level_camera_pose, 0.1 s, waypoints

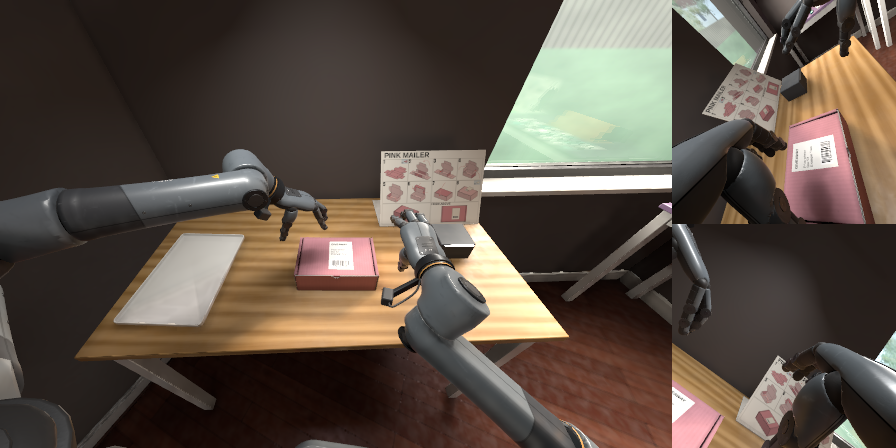R 154 384 375, 0 76 65, -1 -65 76, 96, tips 17 -13 122, 29 106 123, 6 107 125, -18 107 121. L -85 406 445, -2 100 6, -88 1 -47, 96, tips 17 13 122, 29 -102 125, 6 -106 125, -18 -107 121. Base. Head 6 41. Camera 1427, 0 66 75, 100 0 0
R538596344500576565499435576096t500500500i500500500m500500500r500500500 L479601361498600506412501453096t500500500i500500500m500500500r500500500 B500500500 E500500

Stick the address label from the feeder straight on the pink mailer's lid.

done
